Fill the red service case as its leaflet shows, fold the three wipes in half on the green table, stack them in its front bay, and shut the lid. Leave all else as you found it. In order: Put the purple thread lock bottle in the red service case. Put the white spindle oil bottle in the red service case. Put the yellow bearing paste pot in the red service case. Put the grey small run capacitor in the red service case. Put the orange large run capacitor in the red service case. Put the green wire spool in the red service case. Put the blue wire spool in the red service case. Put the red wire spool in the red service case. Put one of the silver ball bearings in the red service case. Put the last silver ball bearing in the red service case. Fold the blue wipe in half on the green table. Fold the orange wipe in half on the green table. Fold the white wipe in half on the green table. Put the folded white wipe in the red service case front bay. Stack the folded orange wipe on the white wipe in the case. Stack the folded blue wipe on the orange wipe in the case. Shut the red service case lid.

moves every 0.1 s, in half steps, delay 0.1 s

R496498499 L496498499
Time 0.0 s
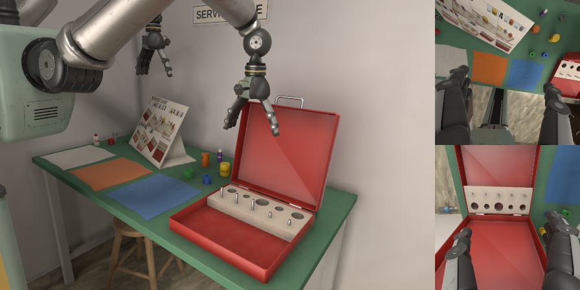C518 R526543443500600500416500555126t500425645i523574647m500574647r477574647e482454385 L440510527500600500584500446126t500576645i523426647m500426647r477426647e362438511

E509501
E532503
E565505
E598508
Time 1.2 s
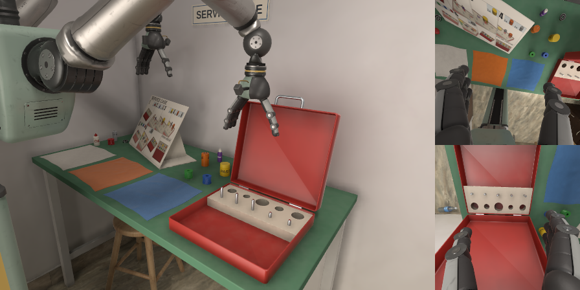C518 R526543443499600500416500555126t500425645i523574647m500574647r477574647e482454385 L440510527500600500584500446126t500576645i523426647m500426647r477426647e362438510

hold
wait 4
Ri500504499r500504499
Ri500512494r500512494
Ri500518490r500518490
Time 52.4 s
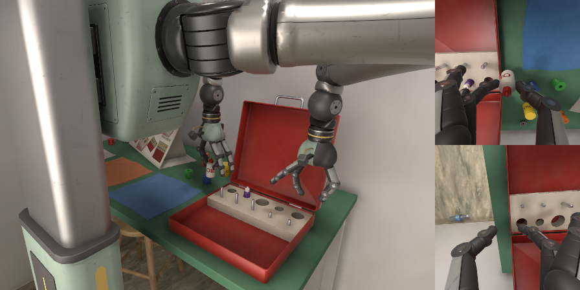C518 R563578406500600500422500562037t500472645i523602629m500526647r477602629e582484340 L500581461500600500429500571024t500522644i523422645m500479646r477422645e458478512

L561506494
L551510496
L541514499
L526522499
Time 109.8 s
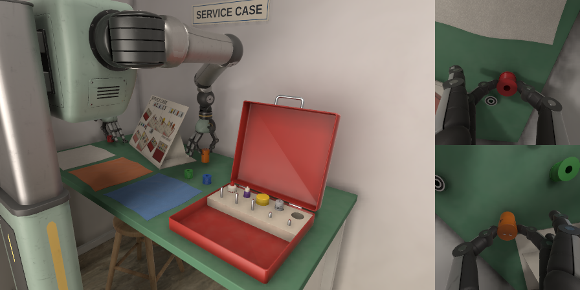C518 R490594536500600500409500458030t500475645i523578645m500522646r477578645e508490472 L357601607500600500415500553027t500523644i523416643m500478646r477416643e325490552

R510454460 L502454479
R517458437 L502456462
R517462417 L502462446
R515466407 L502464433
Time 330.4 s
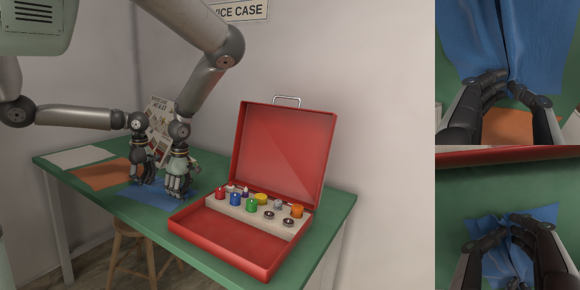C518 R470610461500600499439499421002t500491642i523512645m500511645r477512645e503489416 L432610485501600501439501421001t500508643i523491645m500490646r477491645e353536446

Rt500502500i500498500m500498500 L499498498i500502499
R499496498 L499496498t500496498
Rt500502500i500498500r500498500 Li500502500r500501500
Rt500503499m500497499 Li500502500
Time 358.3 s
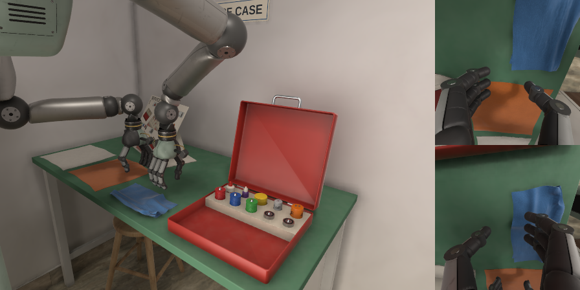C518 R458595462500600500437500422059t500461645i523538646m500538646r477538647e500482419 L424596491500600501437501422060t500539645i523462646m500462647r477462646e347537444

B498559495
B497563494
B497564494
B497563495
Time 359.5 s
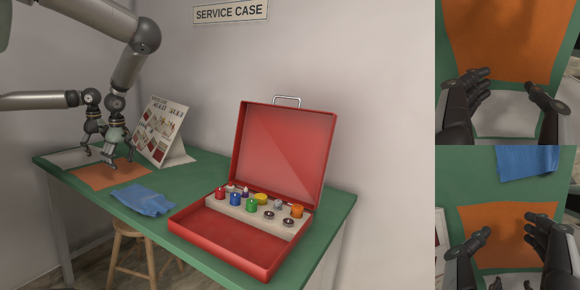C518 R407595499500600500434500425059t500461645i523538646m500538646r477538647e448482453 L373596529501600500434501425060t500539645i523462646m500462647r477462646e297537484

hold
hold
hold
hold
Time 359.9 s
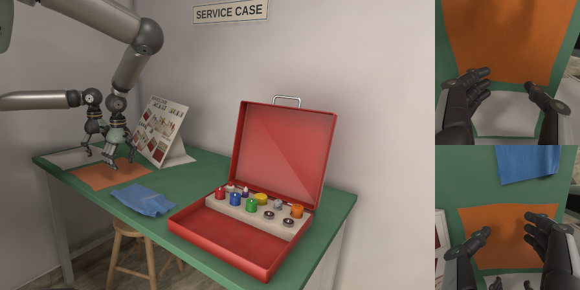C518 R408595498500600500434500425059t500461645i523538646m500538646r477538647e448482453 L375596528500600501434500425060t500539645i523462646m500462647r477462646e297537484

R497498500
hold
hold
hold
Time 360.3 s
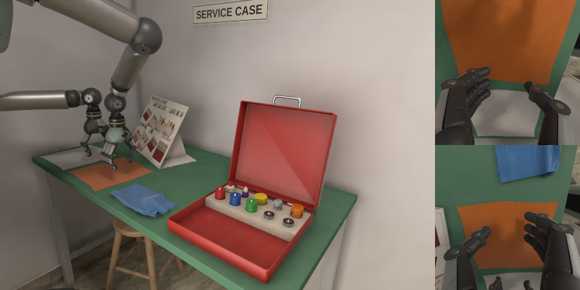C518 R407595498500600500434500425059t500461645i523538646m500538646r477538647e448482453 L374596528500600500434500425060t500539645i523462646m500462647r477462646e297537484

R499500498 L499500498
R499506498 L499506498
R499516498 L500516500
R499530498498502501500 L501528502
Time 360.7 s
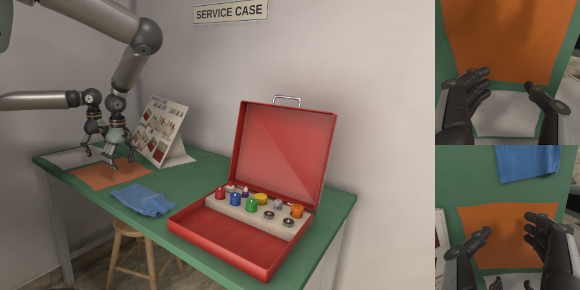C518 R408596498500600500434500425059t500461645i523538646m500538646r477538647e448483453 L374596528500600500434500425060t500539645i523462646m500462647r477462646e297537485

R500540497 L503538500502502499500
R499542496498502501500 L503542500
R499538496498502501500 L502540499
R497530497 L500530500499502498500
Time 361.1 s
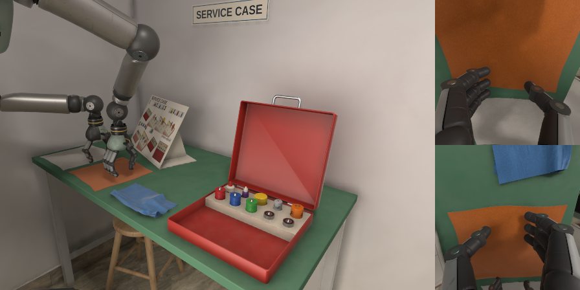C518 R408604498499600499433498426059t500461645i523538646m500538646r477538647e445487453 L375604528500600501433501426060t500539645i523462646m500462647r477462646e295537489

R499518498 L499518498
R499510498 L499510498
R499506498 L499506498
R499504498500500500500 L499504498
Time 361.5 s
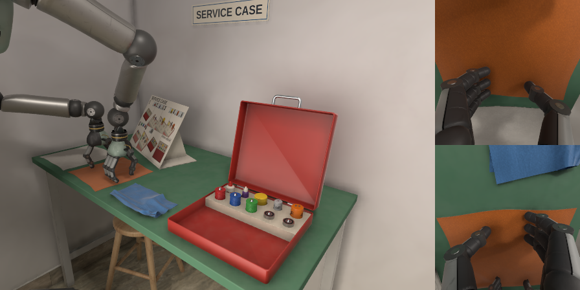C518 R408609498499600498433498426059t500461645i523538646m500538646r477538647e443490453 L375610529501600500433501426060t500539645i523462646m500462647r477462646e295536492

R499504498 L499502498
Lr500501500
Rt500499501
hold
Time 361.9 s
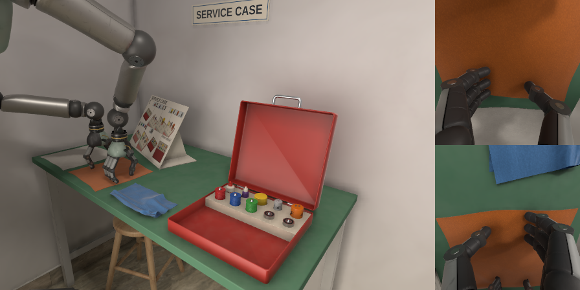C518 R408609498499600499433498426059t500461645i523538646m500538646r477538647e443490453 L375610528501600501433501426060t500539645i523462646m500462647r477462646e295536492

Rt500498501
Lr500501501
hold
Rr500501500 Lm500501500
hold
L499502498500500500500m500501500
Rt500500501i500499500m500499500r500499500 Lt500499500i500501500m500501500r500502500
R500502500t500502500 L500502500t500497500
R503502500t500507499i500496500m500496500r500496500 L501502502t500493499i500503500m500503499r500504499
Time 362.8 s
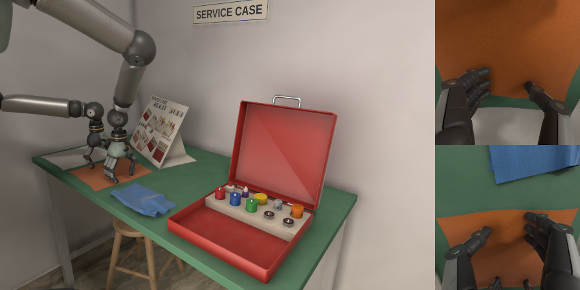C518 R408609498499600499433499426058t500461645i523538646m500537646r477538647e443490453 L375610529501600501433502426059t500540645i523462646m500462647r477462647e295536492

R503502503t500511498i500494499m500494499r500494499 L503502503t500489498i500505499m500505499r500506499
R501502502t500512498i500493499m500494499r500493499 Lt500488498i500506499m500506499r500506499
R500502500t500511498i500494499m500494499r500493499 L501500502t500489499i500506500m500506500r500506500
R500502500t500510499i500494500m500495500r500494500 L501500502t500491499i500506500m500506500r500507500
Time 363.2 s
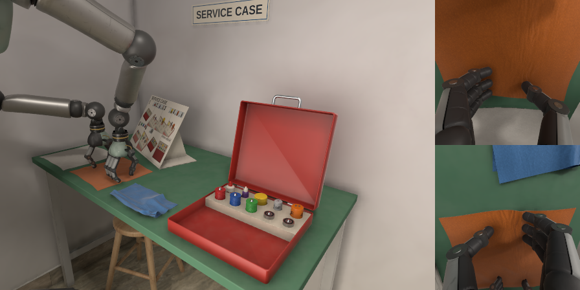C518 R409610499499600499433498426046t500468644i523533646m500532646r477532646e443490454 L376610529501600501433501426045t500531643i523467646m500467646r477466646e295536493

R502500499t500509499i500494500m500495500r500495500 L501500502t500493499i500506500m500506500r500508500
R502500499t500508499i500495500m500495500r500495500 L501500502t500493499i500506500m500506500r500508500
R503500500t500507499i500495500m500495500r500495500 L501500502t500494499i500506499m500505499r500508499
R503500503t500506499i500495500m500495500r500495500 L500500503i500505499m500505499r500507499
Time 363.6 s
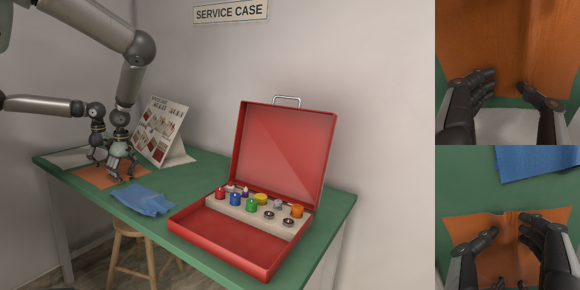C518 R409610499498600498433498426032t500477643i523527646m500527646r477527646e443490454 L377610530501600501433502426030t500523643i523473646m500474646r477472646e296536493

Ri500495500m500495500r500495500 L500500503t500497500i500504500m500504500r500506500
R504500505t500504500i500495500m500495500r500495500 L501500502t500497500i500503500r500505500
R503500503i500495500r500496500 L501500502t500497500i500503500m500503500r500504500
R504500505t500501501i500496500 L501500502
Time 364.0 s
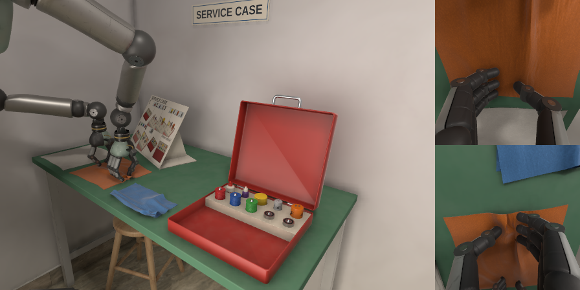C518 R409610500498600498433497426023t500481642i523524646m500522646r477522646e443490454 L377610531501600501433501426023t500519642i523478645m500478645r477477646e297536494

L501500502t500500501m500501500
Rt500498501 Lt500502502i500500501m500500501
Rt500498501 Lt500503502r500501501
Rt500498501
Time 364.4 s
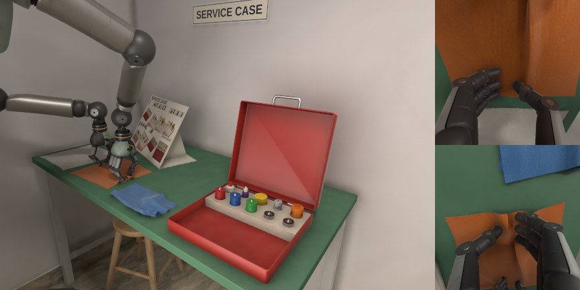C518 R410610500498600498433497426021t500482643i523522646m500520646r477520646e443490454 L378610531501600501433501426021t500519644i523479646m500480646r477480646e297536494

Rt500498501m500500501r500500501
Rt500497501 L499496498
L499492498
Rt500498501 L497490497502500499500t500503500i500498500m500498500r500498500
L495490494503500497500i500499500m500499500r500499500
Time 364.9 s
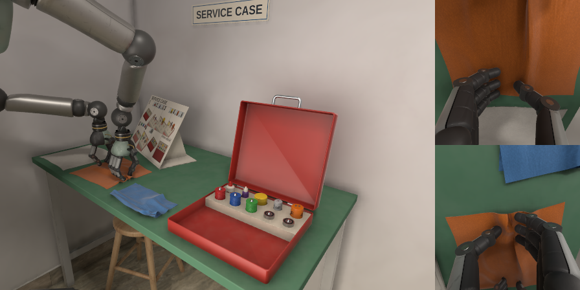C518 R410609500498600498433497426022t500481644i523521646m500520646r477521646e443490454 L377609531501600501433502426023t500520644i523479646m500480646r477480647e297536493

L492494491503500497500t500506500i500496500m500495500r500495500
Ri500500501 L492498491503500497500t500509500i500493500m500492500r500492500
L494498492503500497500t500511500i500490500m500490500r500490500
L494498492503500497500t500512500i500489500m500489500r500489500
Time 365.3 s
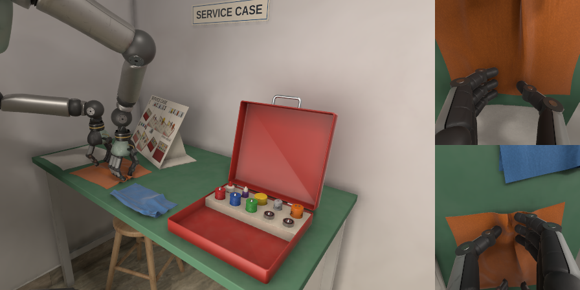C518 R410609500498600498433497426022t500481644i523520646m500520646r477521646e443490454 L376608529503600503433504426035t500527644i523474646m500474646r477474647e294536493

L495502494r500492500
L496506498m500495500
L500506500
L500506500
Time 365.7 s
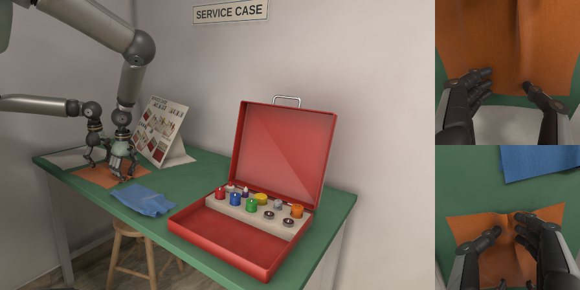C518 R410609500498600498433497426022t500481644i523520647m500520646r477521647e443490454 L375609529504600504433506426054t500536644i523465646m500465646r477465647e292536493

L499504498
L499502498
Lt500501501
hold
Lt500502501
hold
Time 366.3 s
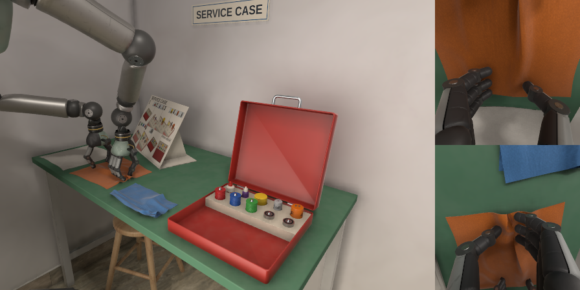C518 R410609500498600498433497426022t500481644i523520647m500520646r477521647e443490454 L376610529504600504433505426054t500537645i523465646m500464646r477465647e292536494

Lt500500501i500501500m500501500r500501500
L499502498t500498500
L501502502t500499500
L503504503i500500501
L503504503t500496500i500501500m500502500r500502500
L504504505t500499500i500501500m500501500r500501500
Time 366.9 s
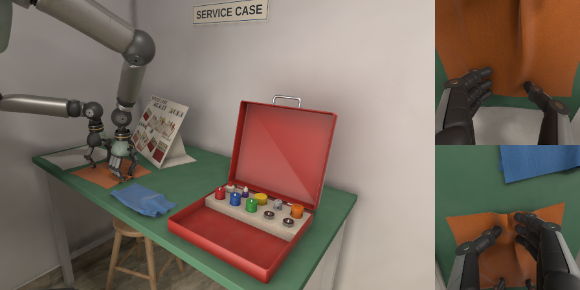C518 R410609500498600498433497426022t500480644i523520647m500520646r477520647e443490454 L376610529503600504433505426055t500538645i523465647m500465646r477466647e293536494

L504504505t500499500i500504500m500504500r500504500
L505504506t500499500i500505500m500505500r500505500
L505504506t500499500i500505500r500505500
L505504506t500499500i500505500m500505500r500505500
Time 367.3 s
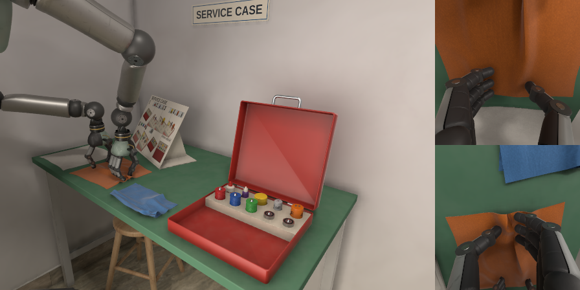C518 R410609500498600498433497426022t500480644i523520647m500520646r477520647e443490454 L377610530503600503433504426054t500541645i523469647m500469646r477469647e294536494

L504504505i500501500m500501500r500501500
L504504505t500493500i500501500m500501500r500501500
L504504505t500499500i500502500m500502500r500503500
L504504505i500501500m500501500r500501500
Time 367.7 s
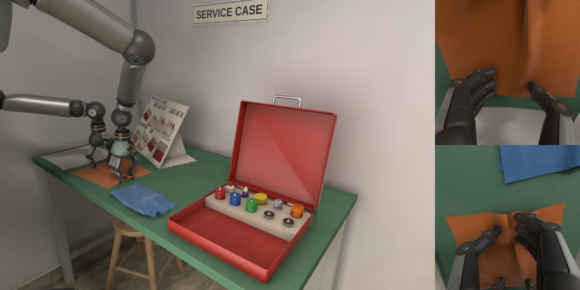C518 R410609500498600498433497426022t500480644i523520647m500520646r477520647e443490454 L377610531503600503433504426055t500544645i523472647m500472646r477472647e295536495

Lt500494500i500502500m500502500r500502500
Lt500488499i500503499m500503499r500503499
Lt500485499i500505499m500505499r500505499
Lm500504499
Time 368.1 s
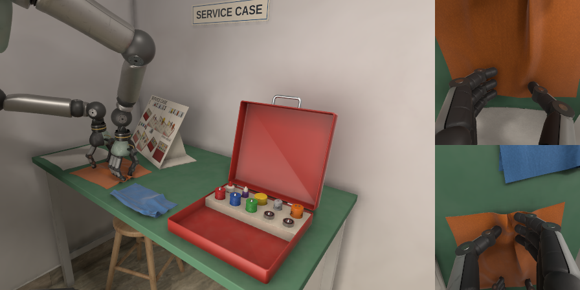C518 R410609500498600498433497426022t500480644i523520647m500520646r477520647e443490454 L378610531503600503433504426050t500543644i523475646m500475646r477476646e295536495

Lt500500501i500500501m500499501r500500501
Lt500498501i500499501m500499501r500500501
Lt500493500i500502500m500502500r500502500
Lt500496500i500501500m500501500r500499500
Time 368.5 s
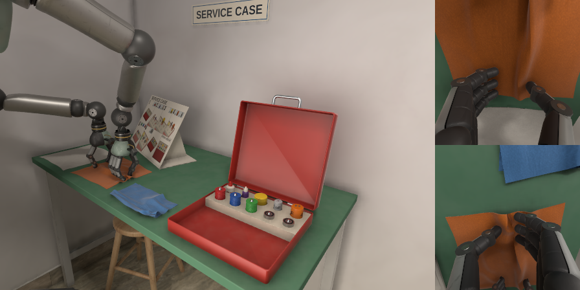C518 R410609500498600498433497426022t500480644i523520647m500520646r477520647e443490454 L378610531503600503433505426049t500542645i523476647m500475646r477477647e295536495

Lt500498500r500501500
Lt500494500i500502500m500502500r500503500
Lt500489499i500504499m500504499r500505499
Lt500487499i500505499m500505499r500506499
Lt500496500i500501500m500500501r500501500
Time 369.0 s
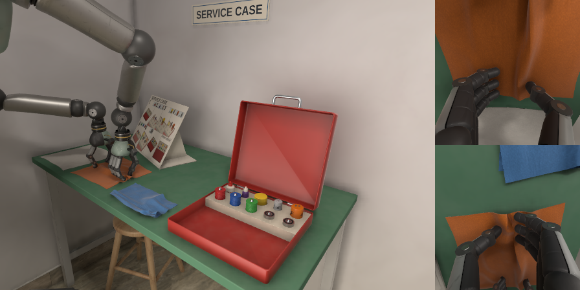C518 R410609500498600498433497426022t500480644i523520647m500520646r477520647e443490454 L378610531503600503433504426044t500541644i523479646m500479646r477481646e295536495

Lt500493500i500502500m500502500r500502500
Lt500498501i500499501m500499501r500499501
Lt500493500i500501500m500501500r500501500
Lt500489499i500503499m500503499r500503499
Lt500487499i500504499m500504499r500504499
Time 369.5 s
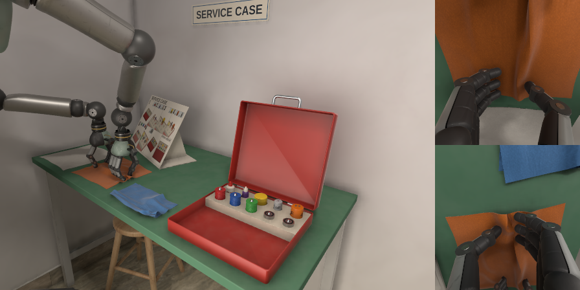C518 R410609500498600498433497426022t500480644i523520647m500520646r477520647e443490454 L378610531503600503433504426041t500539645i523481646m500481646r477483646e295536495

Lt500487498m500504499r500504499
Lt500498500i500499501m500499501r500499501
Lt500495499i500501500m500501500r500501500
Lt500498501i500498501m500499501r500498501
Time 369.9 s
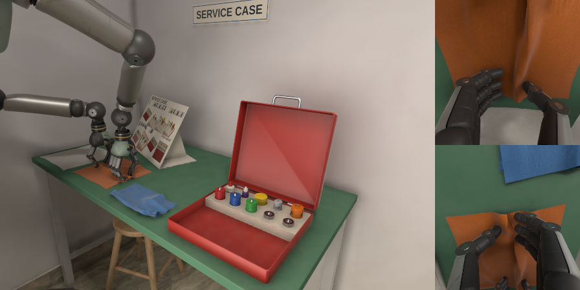C518 R410609500498600498433497426022t500480644i523520647m500520646r477520647e443490454 L378610531503600503433505426035t500536644i523483646m500483646r477485646e295536495

Lt500493500i500501500m500501500r500501500
Lt500489499i500503499m500503499r500503499
L498502501t500487498i500504499m500504499r500504499
hold
Lt500501501i500491501m500491501r500489501
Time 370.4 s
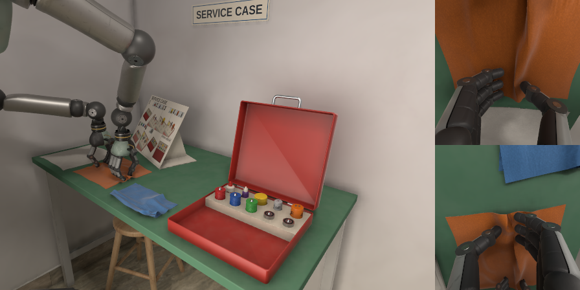C518 R410609500498600498433497426022t500480644i523520647m500520646r477520647e443490454 L378610531503600504433505426026t500530644i523486645m500485645r477487645e295536495

Lt500496501
Lt500497502
hold
Lt500496501
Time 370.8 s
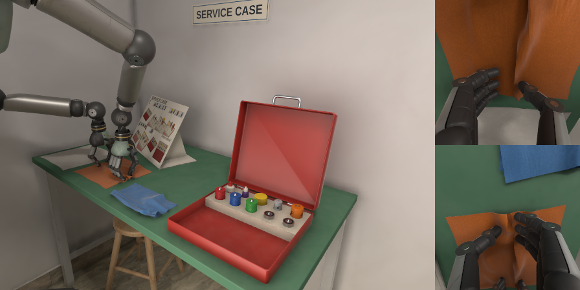C518 R410609500498600498433497426022t500481644i523520647m500520646r477520647e443490454 L378610531504600504433505426032t500527645i523477646m500477646r477477646e295536495

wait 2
Lt500497499m500501500
R501502502 L501504502t500494498i500502500m500502500r500502500
Rt500498501 L503504503t500491497i500504499m500504499r500504499
R503502503t500499501 L504502505t500488497i500505499m500505499r500505499
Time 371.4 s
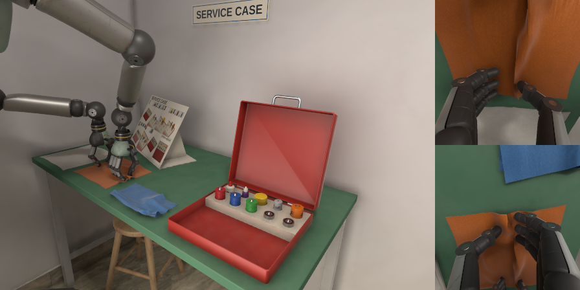C518 R410609500498600498433497426022t500481644i523520647m500520646r477521647e443490454 L378610531503600504433505426030t500525645i523477646m500477646r477477646e295536495

L504502505t500492498m500503499
R503502503t500503499i500497499m500498499r500497499 L503500503502500499500t500493498i500504499m500504499r500504499
R503502503t500507498i500494499m500495499r500494499 L503498503t500496499i500503500m500503500
R504502505t500509497i500493498m500494499r500493498 L503498503t500495499i500503500m500504500r500504500
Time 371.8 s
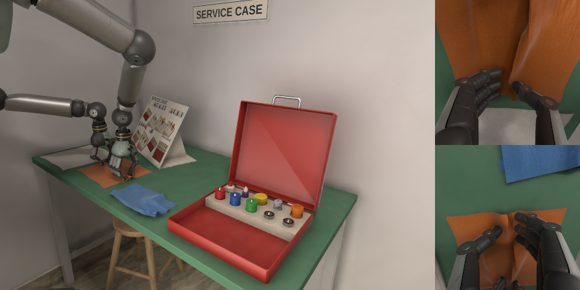C518 R410609501498600498433497426020t500482644i523521647m500520646r477520646e443490454 L379610532504600504433506426016t500516642i523482645m500482645r477482645e295536496

Rm500495499 L503500503t500496499i500503500r500503500
R503502503t500505498i500493499m500496499r500495499 L503500503t500505503i500498501m500498501r500498501
Rt500504499 Lt500503503i500501501m500501501r500500501
Ri500496500m500496500r500497500 Lt500504502i500499501m500499501r500499501
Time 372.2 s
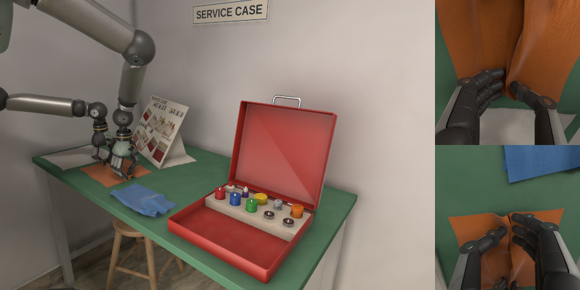C518 R411610501498600498433497426007t500491641i523515646m500515645r477514645e442490455 L380610533504600505433506426013t500515643i523483646m500483646r477483646e296536497

Lt500498500i500502500m500502500r500502500
Rt500502500i500495499m500497500r500498500 Lt500493498i500505499m500505499r500505499
R501500502r500498500 Lt500492497
Rt500500501r500499500 Li500504499m500505499r500505499
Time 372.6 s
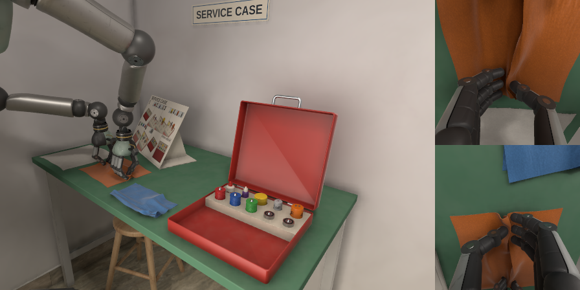C518 R411610501498600498433497426003t500493641i523513645m500513646r477512645e442490455 L379610533504600504433506426007t500512643i523486646m500486646r477486646e296536497

Rt500498501i500499500m500498500 Lt500496499i500503499
Rt500497502i500500501m500499500r500501501 L500500500t500500501i500501500m500501500r500501500
Rt500497502 Lt500502502
Rt500497502i500501501 Lt500503502i500499501r500499501
Lm500499501
Rt500498501m500500501 Lt500503501
Rt500499500i500499500m500499500 Lt500501500m500500501
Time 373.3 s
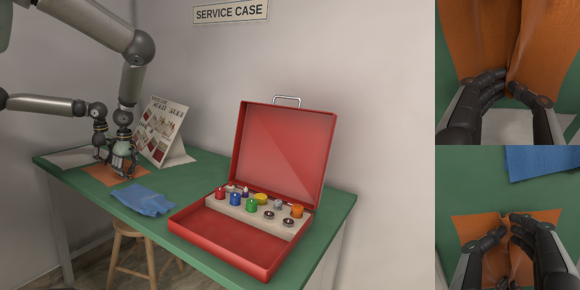C518 R411609502498600498433497426006t500490644i523512646m500513646r477512646e442490455 L380610533504600505433506426003t500510643i523489646m500489646r477488646e296536497

R499500498t500502499i500498500m500497500r500498500 Lt500498500i500502500m500502500r500502500
Rt500505498i500497499m500496499r500497499 L502498499t500495498i500503499m500503499r500503499
R499498498
Ri500497499 L499498498i500502499m500503499r500503499
Rt500503499m500497499r500498500
R499498498 Li500501500r500501500
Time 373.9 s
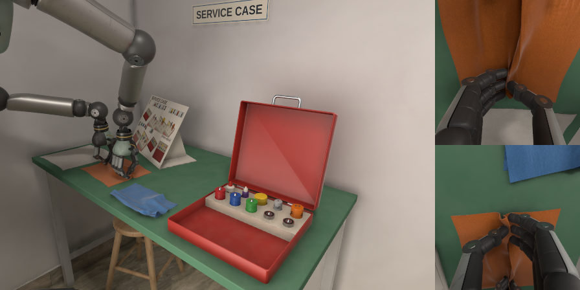C518 R411609502498600498433497426001t500493642i523510645m500512646r477510645e443490455 L380610533504600504433506426000t500508643i523491645m500490646r477491645e296536497

hold
Ri500499500m500496499 L499498498
Lt500496499
Rt500503499i500499500
Rr500499500
Li500501500r500501500
Ri500498500 Lm500504499
hold
Li500501500
R500500497m500495499
Rr500499500 Li500501500
Rt500504499 Lt500496499
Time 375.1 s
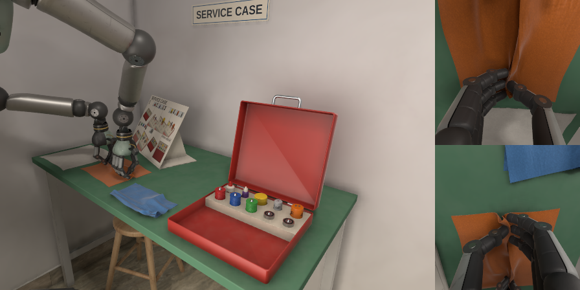C518 R411609502498600498433498426000t500493643i523507646m500511647r477507646e443490455 L380610533504600504433506426000t500507643i523493645m500489646r477493645e296536497

hold
Rr500499499 Lr500501500
R502498499i500498499 L500496500t500495498i500501500m500505499
R502496499r500498499 Li500502500
R500492500r500499500 L500492500r500501500
R498488501i500499500 L500488500m500506498
R500484503t500504498m500495498 L500486500t500495498r500501500
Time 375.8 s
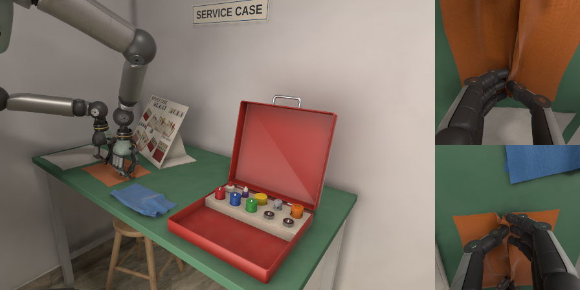C518 R412608502498600498433498426000t500494643i523506645m500511647r477506645e443489454 L380609534504600505433506426000t500507643i523494646m500489647r477494645e297536496

R503482503 L500484500
R505478506 L503480503
R508474509500498500500 L505476506500498500500
R510470515 L506472510498496501500
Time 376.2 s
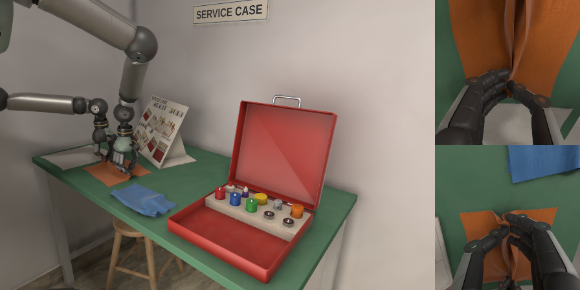C518 R413604503499600498433498426000t500494643i523506645m500511647r477506645e445486455 L381605534504600504433506426000t500507643i523494645m500489647r477495645e298536495

R511470517500496500500 L507468512
R513470515 L509466511498498501500
R513468515500498500500 L506468510
R510468515500498500500 L508468509498496501500
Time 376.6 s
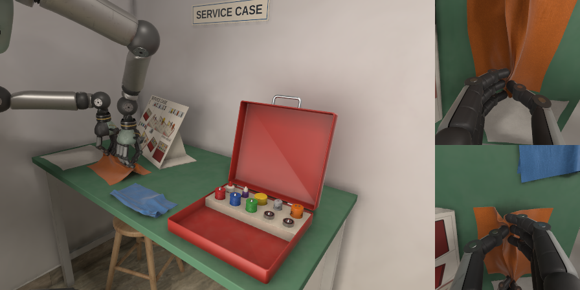C518 R415599506499600498435498424000t500494643i523506645m500511647r477506645e446483456 L382599537503600503434505425000t500507643i523494645m500489647r477495645e301536494

R511468517 L507466512
R511470517500496500500 L509468511500498503500
R513468515e503474510 L506468510500498503500
R513468515 L506468510498496501500
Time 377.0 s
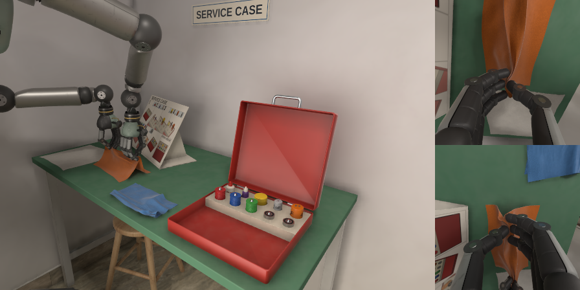C518 R418591511498600498436498423000t500494643i523506645m500511647r477506645e447477457 L385592540502600503436503423000t500507643i523494645m500489647r477495645e307535493

R510470515502498499500 L508468509
R510470515502496499500 L509468511500498500500
R512470514 L508468509500498500500
R510474512500498500500 L506474508498498501500
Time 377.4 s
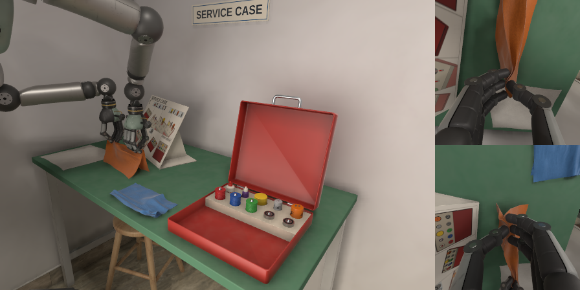C518 R421585514499600499438498422000t500494643i523506645m500511647r477506645e448474458 L386586542502600502437502422000t500507643i523494645m500489647r477495645e310534493

R506482508 L502482506
R504490505 L500490503500498500500
hold
hold
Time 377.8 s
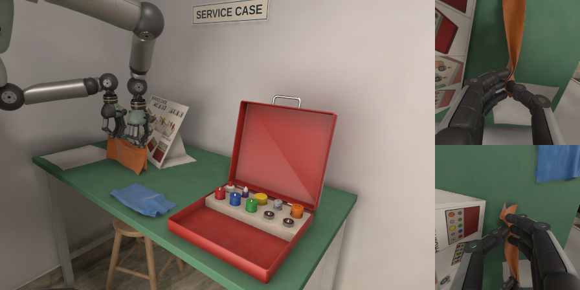C518 R423582516499600499438498421000t500494643i523506645m500511647r477506645e448472459 L387582543501600501439502421000t500507643i523494645m500489647r477495645e313533493

hold
hold
hold
hold
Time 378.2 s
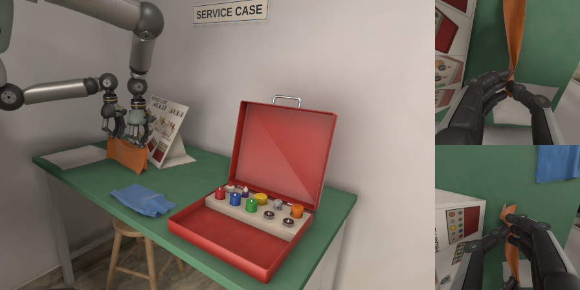C518 R423582516499600499438498421000t500494643i523506645m500511647r477506645e448472459 L387582543501600501439502421000t500507643i523494645m500489647r477495645e313533493

hold
hold
hold
hold
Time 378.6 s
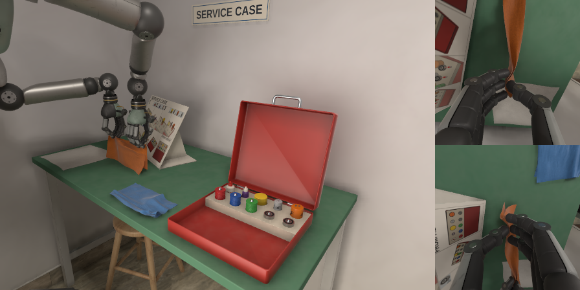C518 R423582516499600499438498421000t500494643i523506645m500511647r477506645e448472459 L387582543501600501439502421000t500507643i523494645m500489647r477495645e313533493

hold
L499498498
hold
hold
